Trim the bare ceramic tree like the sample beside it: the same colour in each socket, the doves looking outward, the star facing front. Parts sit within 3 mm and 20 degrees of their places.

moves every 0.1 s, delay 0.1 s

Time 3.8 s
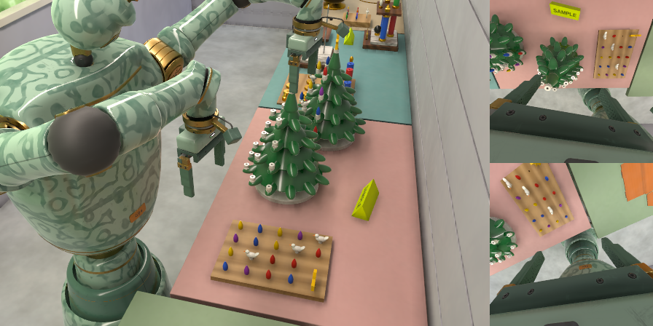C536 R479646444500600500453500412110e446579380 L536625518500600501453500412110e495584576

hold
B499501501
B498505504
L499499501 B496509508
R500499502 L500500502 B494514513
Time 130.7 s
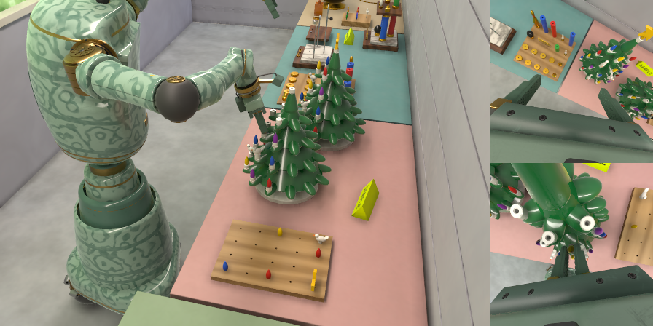C536 R513670531531595504514500401012e464609465 L527624652550587500501500400110e440586692

hold
hold
R498499499
R493496499
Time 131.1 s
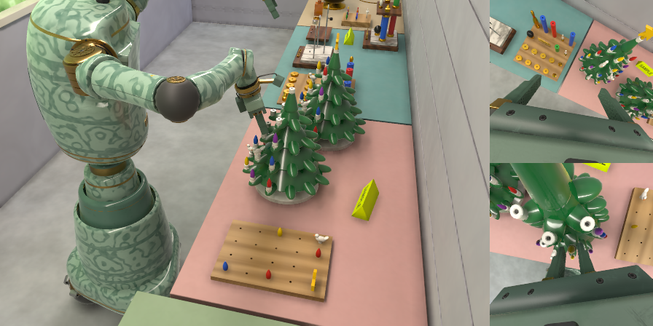C536 R513671531531595504514500401023e464609465 L527624652550587500501500400110e440586693

R488492497
R483490492500502500500
R481493485500504500500
R486503473500505500500
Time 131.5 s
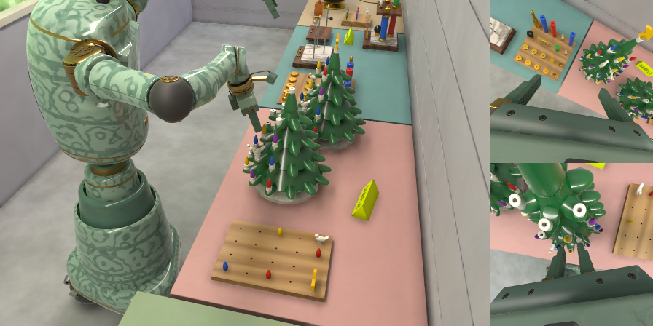C536 R507667528531595503511500401023e460607460 L527624653550587500501500400110e440586693

R494512462500505500500
R502519457500506501500
R510521456500506501503
R517522457500506500500
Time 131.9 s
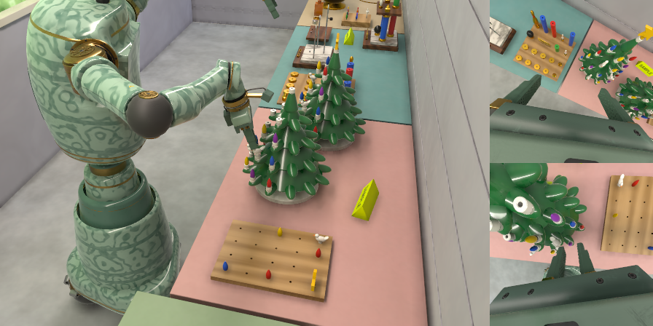C536 R507675510530595501503500400026e449612451 L527624652550587500501500400110e440586693

R522523460500506499500
R527523464500506500500
R531523466500506500500
R533522468500507499500
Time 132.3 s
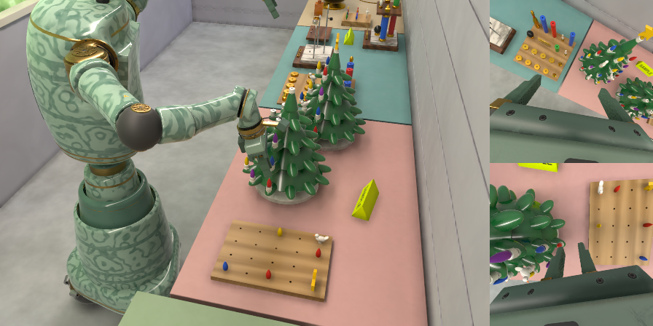C536 R519685493530595498493500400026e447617449 L527624652550587500501500400110e440586693

R534522469500507499500
R535522470500506500500
R536521471500506500503e521508517
R538521471500506499500
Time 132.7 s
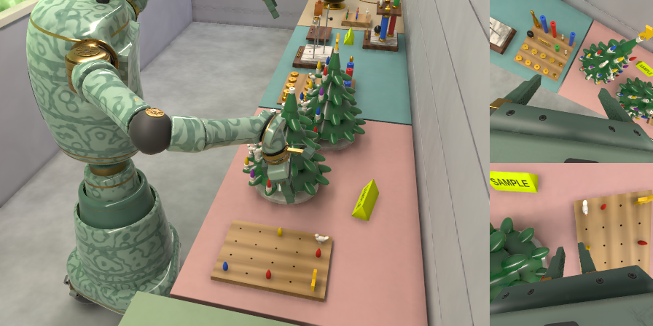C536 R534695479529595495484500401029e453621454 L527624652550587500501500400110e440586693

R537521472500506499500
R533522475499506499500
R527522480499505499500
R516518489
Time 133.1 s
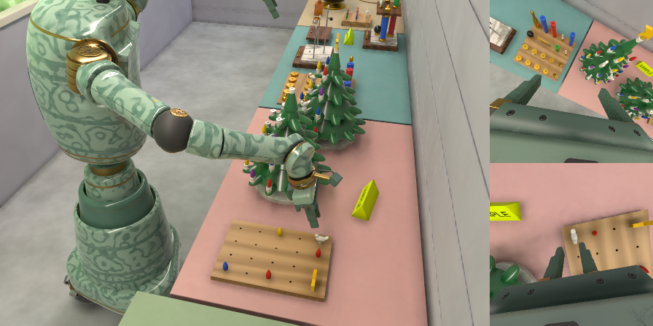C536 R547705467529595492476500403029e463628465 L527624652550587500501500400110e440586692

R506512497
R502506501
R501503502
hold
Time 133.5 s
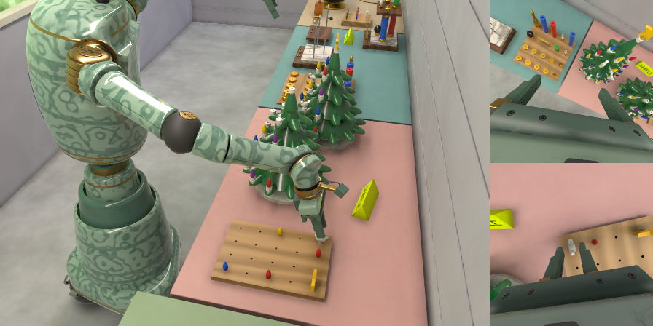C536 R549709467530595492475500403029e465631468 L527623652550587500501500400110e440586692

hold
hold
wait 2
R499503499500502500500
R499507499500504500497
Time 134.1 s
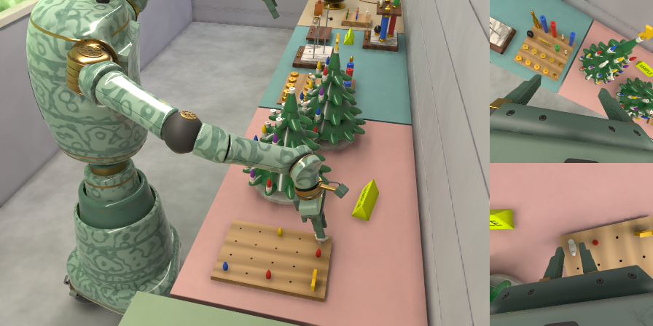C536 R549710466530595492474500403029e465631469 L527624652550587500501500400110e440586692

R499513500500504500500
R499516501
R499513500500501500500
R500508500500501500490
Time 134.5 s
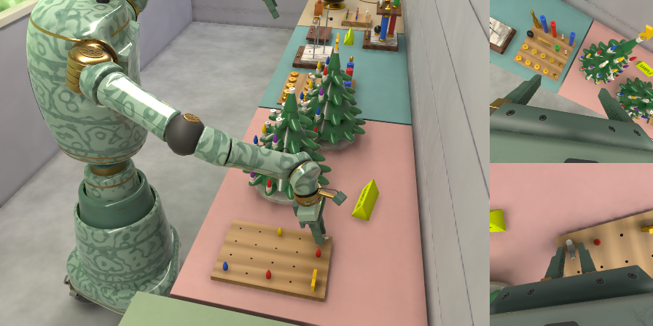C536 R549716466529595490470499405026e466635471 L527624652550587500501500400110e440586693

R500504501
R499502500
hold
hold
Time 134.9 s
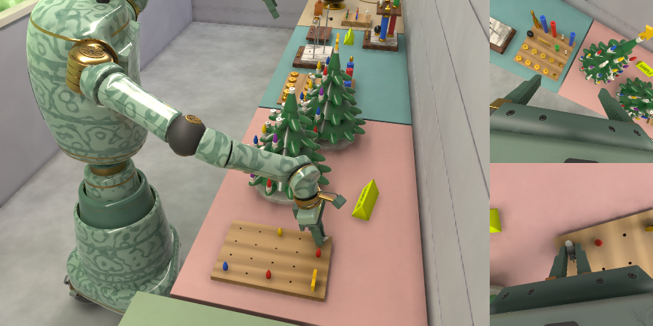C536 R549717466529595490470500405016e466636472 L527624652550587500501500400110e440586692

R500499500500500500491
hold
hold
R499493500
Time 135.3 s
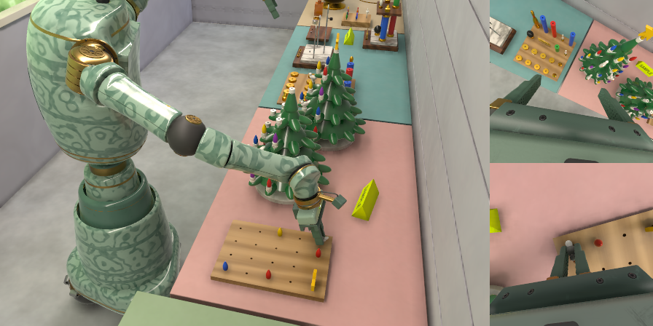C536 R549717466529595490470499405013e466636472 L527624652550587500501500400110e440586693

R499485500
R497475502500501500500
R492467505500502500500e492476481
R481468513500503500500
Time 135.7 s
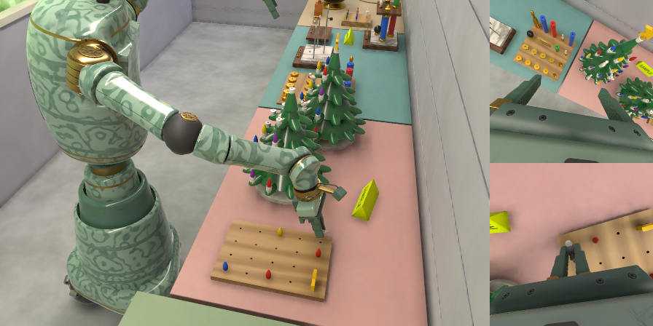C536 R547707467529595490468499405013e464629466 L527624652550587500501500400110e440586692

R471474522501503500500
R464479527501503500500
R461481530500504501500
R460482531500504501500
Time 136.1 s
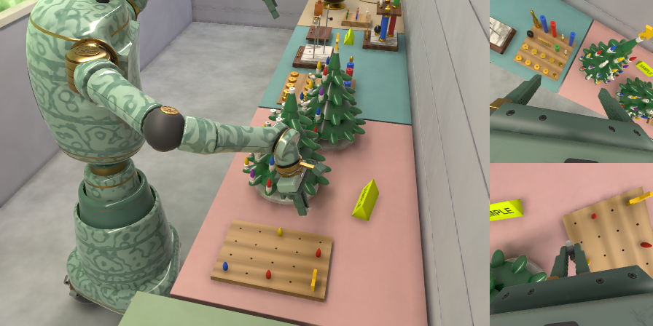C536 R533697479529595488463500407013e455621456 L527624652550587500501500400110e440586692

R461482531500504501500
R461482531500504501500
R461481531500504501500
R462481531501504501500
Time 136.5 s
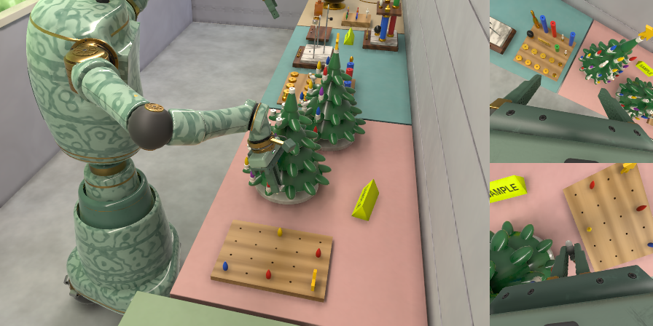C536 R517689492529595486458500409013e450617451 L527624652550587500501500400110e440586692

R464481533501504501500e501487500
R467480536500504501500
R471480539500504501500
R478481542500504501500
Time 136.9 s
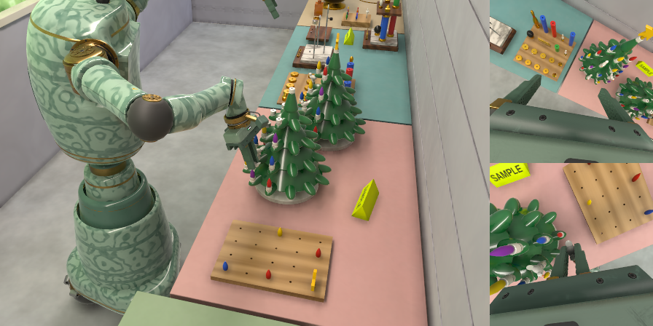C536 R503680508528595485452500412013e453611454 L527624652550587500501500400110e440586692

R485481545500504501500
R493480548500504501500
R501481548500504500500
R509482547500504500500
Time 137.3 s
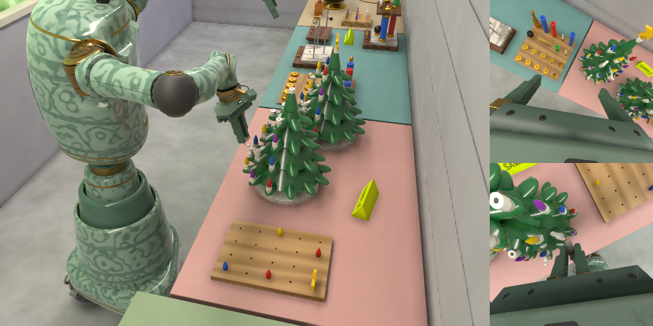C536 R500672528526595483447500415013e466603469 L527624652550587500501500400110e440586692

R515482545500503500500
R519483541500503500500
R522486534501503500500
R524494519501503500500
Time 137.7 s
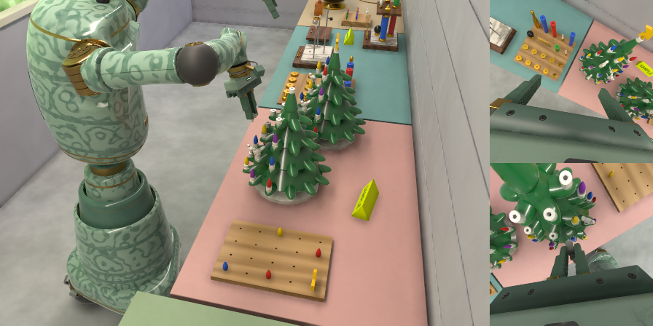C536 R508665546525595482442499419013e475597488 L527624653550587500501500400110e440586692

R524501503501503499500
R519504494
R512504492
R506503495
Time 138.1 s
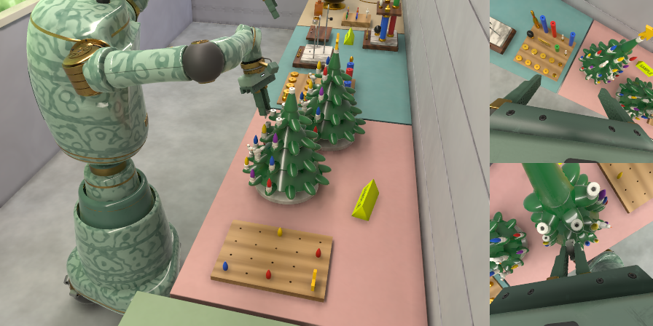C536 R516666546525595482440500420013e476599490 L527624652550587500501500400110e440586692

hold
hold
R500499499
hold
hold
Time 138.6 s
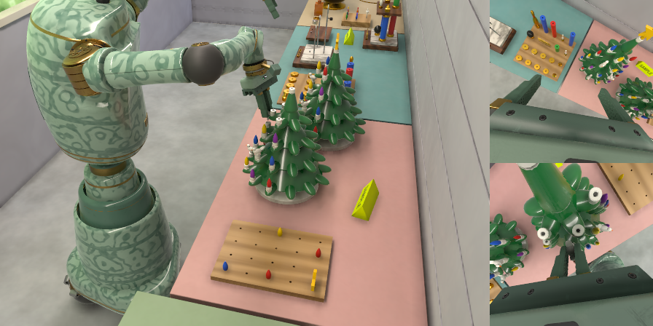C536 R517666545525595482440500420013e476600489 L527624653550587500501500400110e440586693

hold
R499500500
R499501500
R500502499
R501504499
R500505499
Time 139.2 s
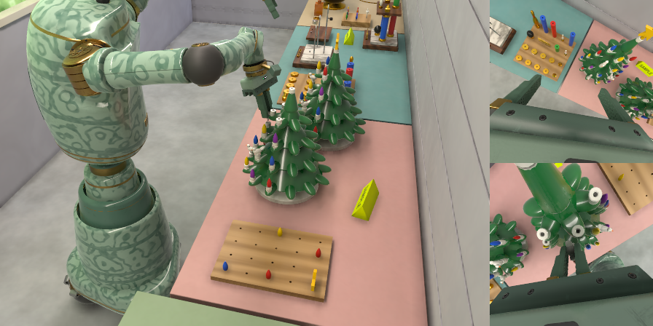C536 R517667545525595482440500420013e476601489 L527624653550587500501500400110e440586693

R500505500
R499505500
R499505500
R499504500
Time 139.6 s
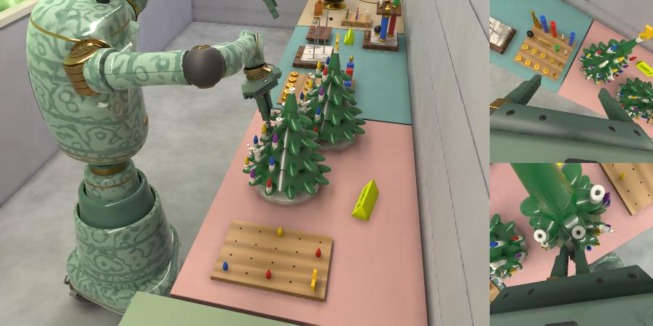C536 R517670545525595482440500420013e476602489 L527624653550587500501500400110e440586693

hold
hold
R499499500500500500512
hold
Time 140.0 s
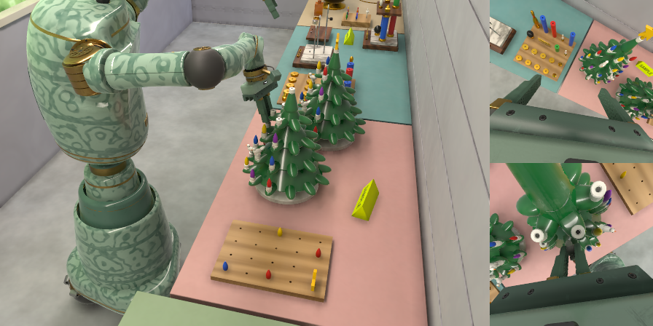C536 R517671545525595482440500420013e476602489 L527624652550587500501500400110e440586692

hold
hold
hold
R497498502
R493495505
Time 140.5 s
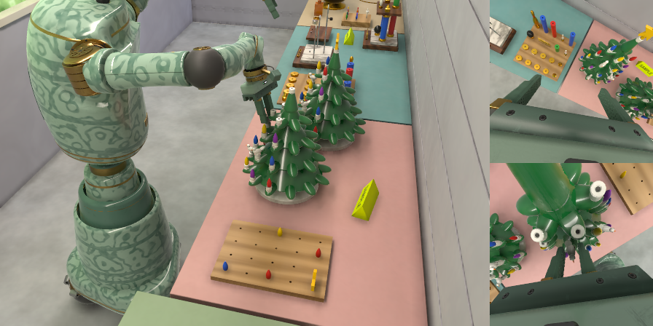C536 R517670545525595482440500420025e476602490 L527624652550587500501500400110e440586693

R486491507
R477489508
R474494498
R474503483
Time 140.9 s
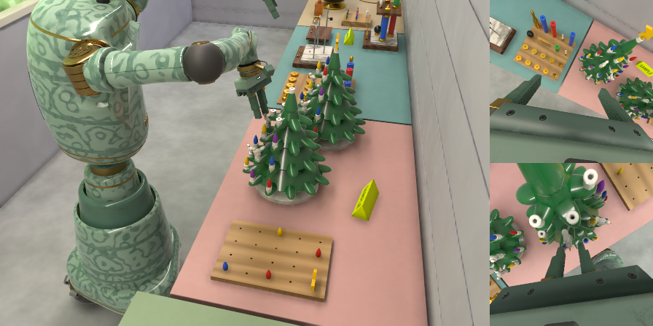C536 R510667548525595482440500420025e475598489 L527624653550587500501500400110e440586692

R477510469500499501500
R479515459
R483517454
R488517453500500500500
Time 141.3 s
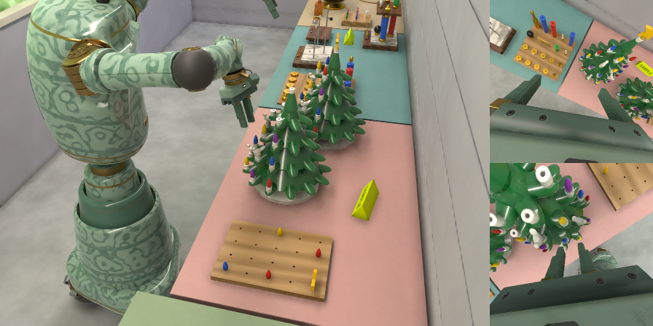C536 R500672534525595482441500419025e468601473 L527624652550587500501500400110e440586693

R494517452
R498518451
R501518451
R503517451499499500500
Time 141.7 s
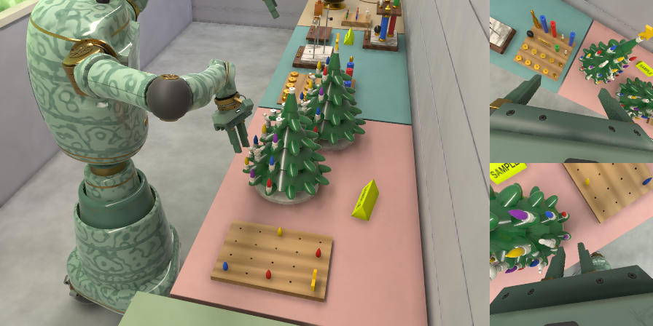C536 R498680512525595482441500419025e455609455 L527624652550587500501500400110e440586693

R504516452
R506516451
R507516451
R508515451
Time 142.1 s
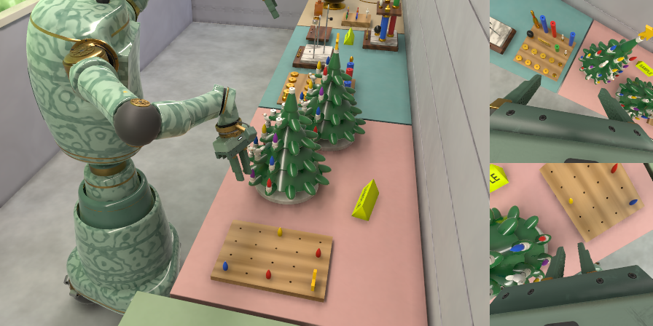C536 R500688490525595482442500419025e441615445 L527624652550587500501500400110e440586693

R509515452
R510515452500499499500
R511515452
R512514452
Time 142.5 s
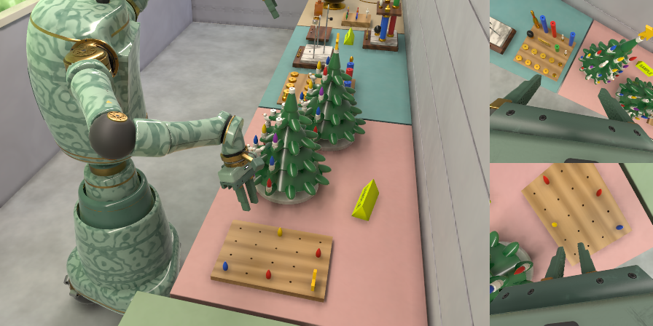C536 R504695468525595482443500418025e432617441 L527624652550587500501500400110e440586693

R514514452500500500500
R514514453500499500500
R513516456
R512518461e509503504
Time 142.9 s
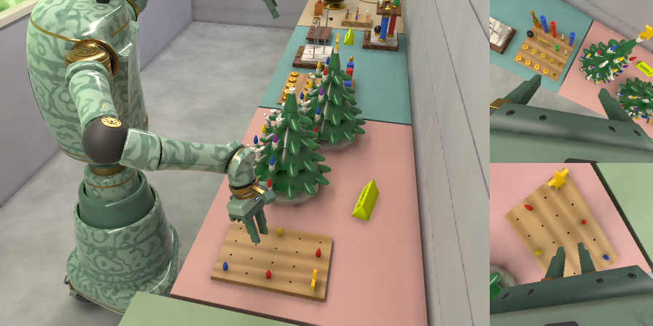C536 R509701447525595483443500418025e431619441 L527624652550587500501500400110e440586693

R509517474
R505513488
R501509497
R500504500
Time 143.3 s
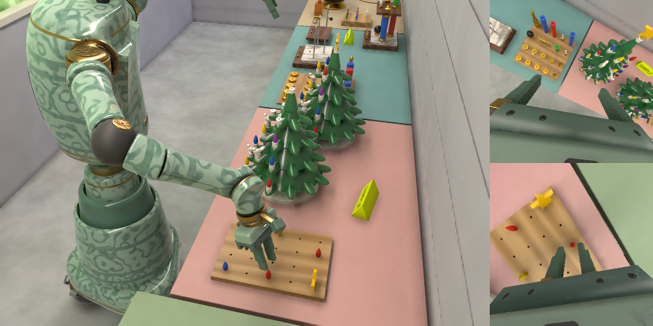C536 R512708437525595483443500418025e435621443 L527624652550587500501500400110e440586693

R500501501
hold
R500500501
hold
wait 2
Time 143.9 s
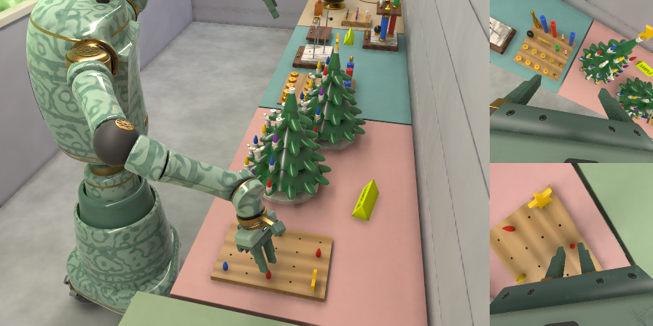C536 R512709437526595482443500418025e435621443 L527624652550587500501500400110e440586692

R500503500
R500508500
R499513500
R499515500500500500497
R500513500
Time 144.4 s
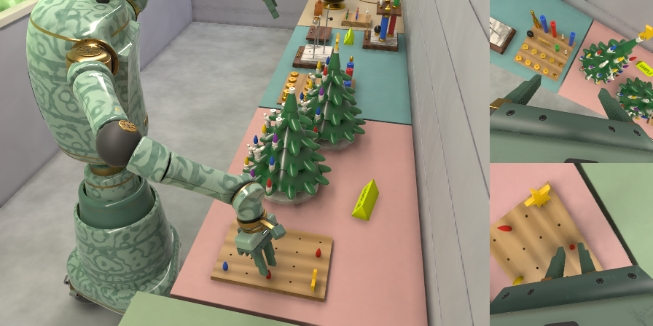C536 R512714437525595482444500417025e437623444 L527624652550587500501500400110e440586692

R500509501500500500491
R499505500
R499502500
hold
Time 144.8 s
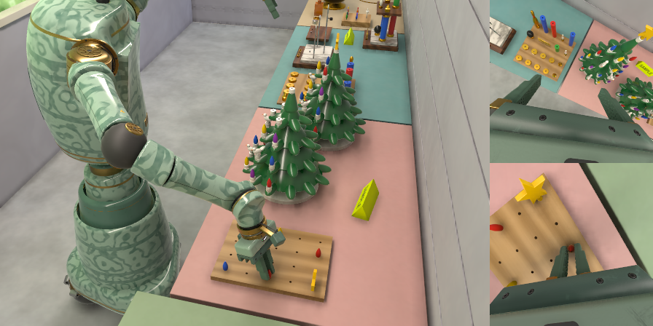C536 R512717437525595482444500417014e438624445 L527624652550587500501500400110e440586692

hold
R500499500500500500493
hold
R500498500
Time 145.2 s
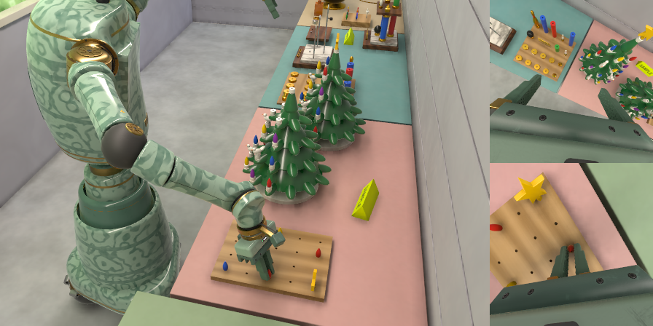C536 R512717437525595482444500417012e438624445 L527624652550587500501500400110e440586693

R500493500
R499486501
R498475503500503500500
R497468508500505500500
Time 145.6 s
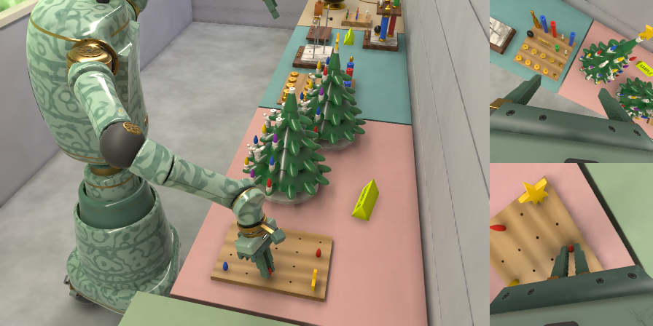C536 R512713437525595482443500418012e436622443 L527624652550587500501500400110e440586693

R494471521500507500500
R491479534500508500500
R488484543500509500500e501492500
R487486548500509500500
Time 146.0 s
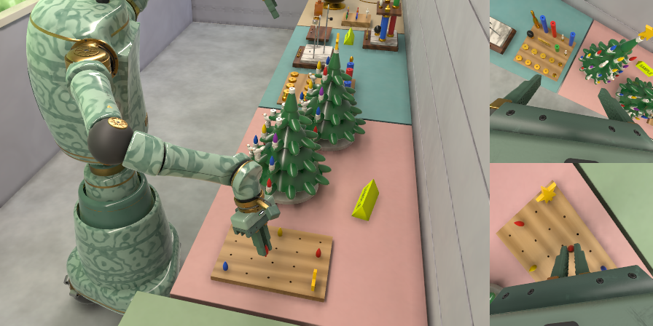C536 R510702449524595480434500425012e433618442 L527624652550587500501500400110e440586692

R487486550500509501500
R487487550500509501500
R487487550501509501500
R488487550501509500500
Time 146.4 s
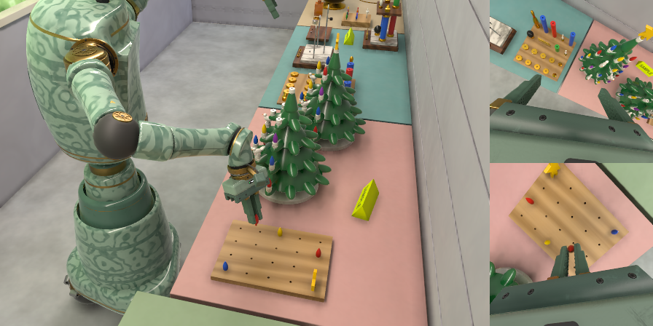C536 R504696470520595476424500435012e439617444 L527624652550587500501500400110e440586692

R488486550500509500500e527492516
R488486549500509501500e530489519
R488486549500510501500e533488524
R489487548500509501500
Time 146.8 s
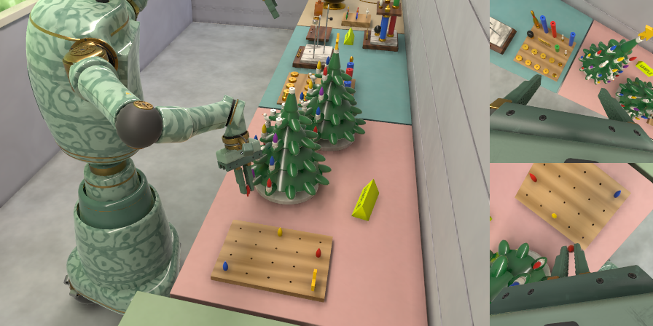C536 R499690492517595474416500446012e452612453 L527624652550587500501500400110e440586692

R491487542501508500500
R492489535501507500500
R492491534501505501500e524465533
R492491536501505501500e526428557 Le500500500
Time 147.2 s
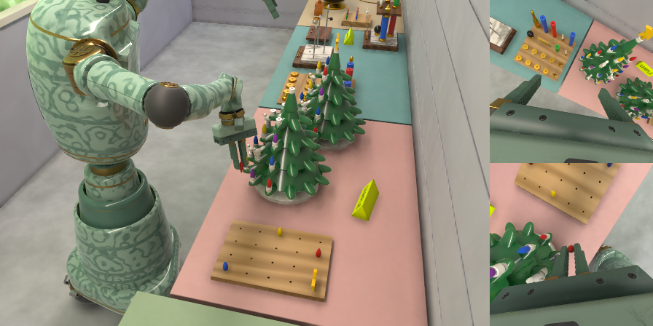C536 R496685510513595472410500456012e463603465 L527624652550587500501500400110e440586692

R493488536500507501500e519419575
R496485536499509501500e509437575
R500485541500509500500e503458569
R507484545501509500500e501476559
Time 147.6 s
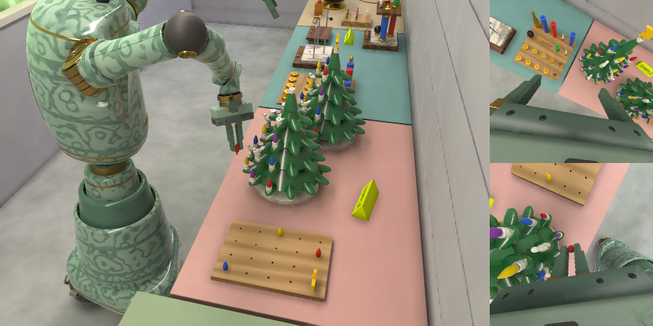C536 R494679527510595470406500466012e469575497 L527624653550587500501500400110e440586693

R514484546500509500500
R521484544500509500500
R528484540501509500500
R534485535501509500500
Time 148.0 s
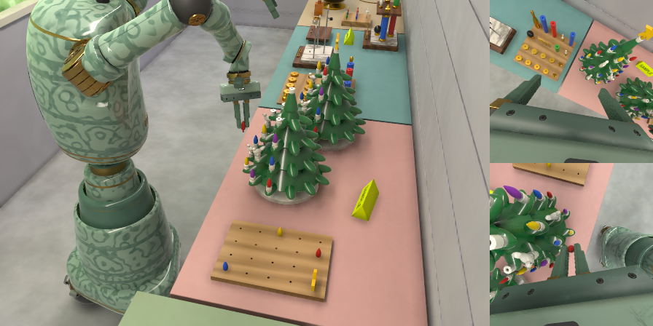C536 R502672547506595469402500480012e470575516 L527624653550587500501500400110e440586692

R540486530500509500500
R543486524500508500500e512529522
R542487517500508499500e513535514
R537492506500508499500e511533511 Le501501500
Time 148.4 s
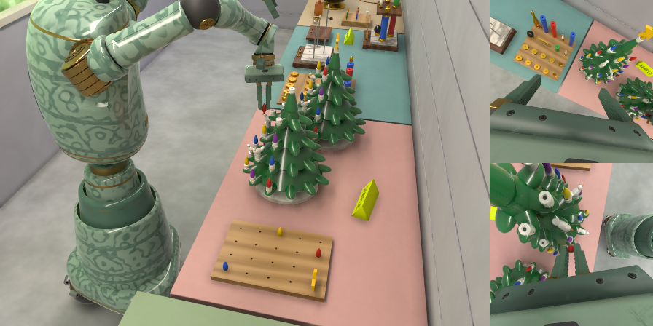C536 R519666559501595469400499493012e475587526 L527624653550587500501500400110e440586693

R526499492500507499500e507522504
R515503483500506499500e505512493
R506505482e503504488
R502504487
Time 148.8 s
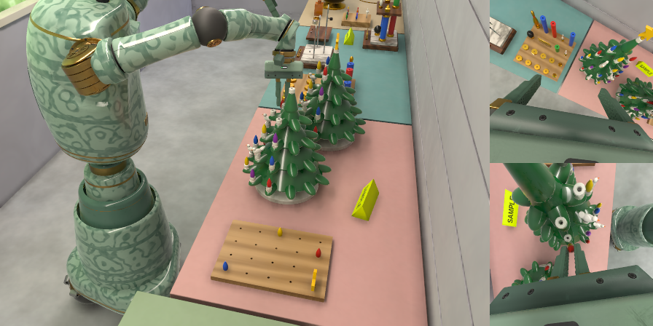C536 R529665556499595470400499503012e478593525 L527624653550587500501500400110e440586693

R500501493
R499501497
hold
hold
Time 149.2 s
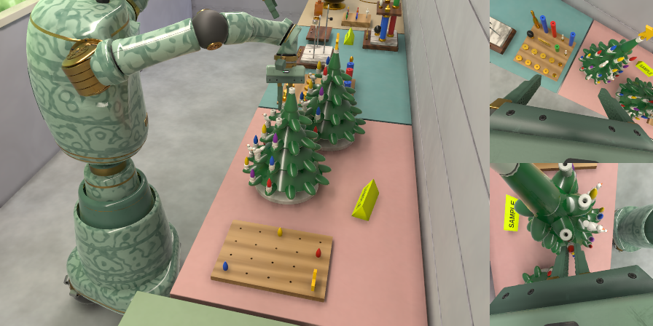C536 R529666553499595470400500503012e478593524 L527624653550587500501500400110e440586693

hold
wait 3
R500501500
R501502499
R500503499e502505498
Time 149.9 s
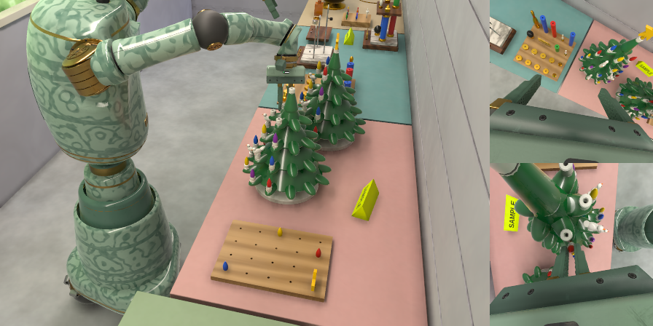C536 R530667553499595470400500503012e478593524 L527624653550587500501500400110e440586693

R499504499e501504496
R499505499e501504497
R500505499
R500506500
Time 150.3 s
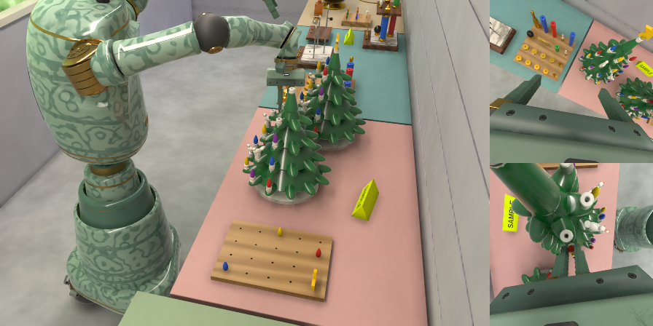C536 R530669553499595470400500503012e478595523 L527624653550587500501500400110e440586693

R499505500
hold
hold
R500500500500500500511
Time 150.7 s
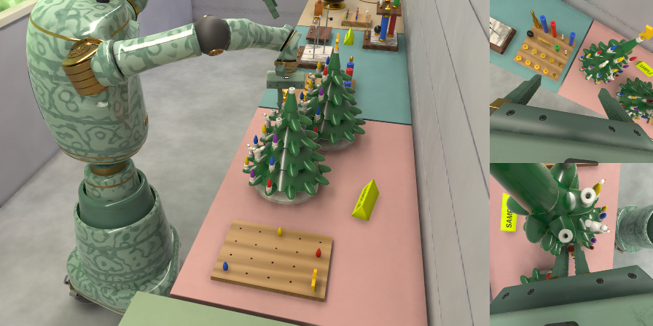C536 R529670553499595469400500503012e479596523 L527624653550587500501500400110e440586693

hold
hold
hold
R499497502
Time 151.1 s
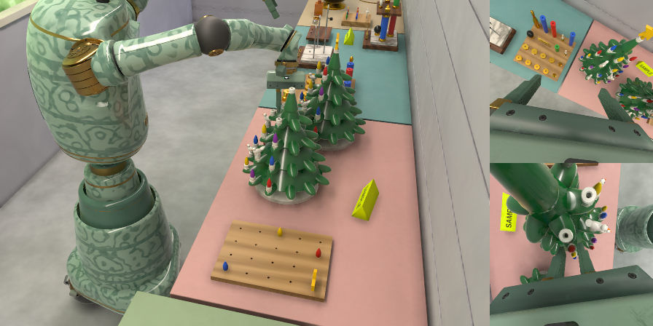C536 R530671553499595469400500503023e479596523 L527624653550587500501500400110e440586693

R499493507
R496491513500498499500
R490490517500494499500
R480493513500491500500
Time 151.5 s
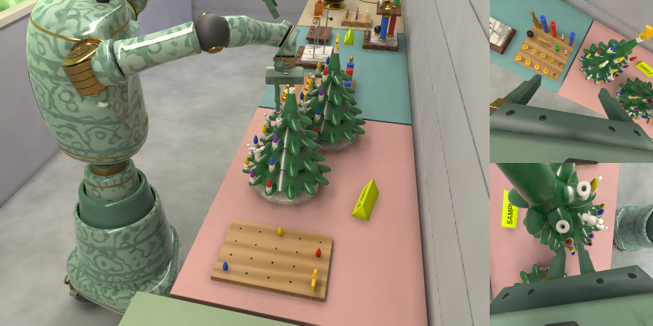C536 R528667558501595469400500499023e478594526 L527624653550587500501500400110e440586693

R467501502500489500500
R457509490500487500500
R453513481500486501500
R455514473500486501500
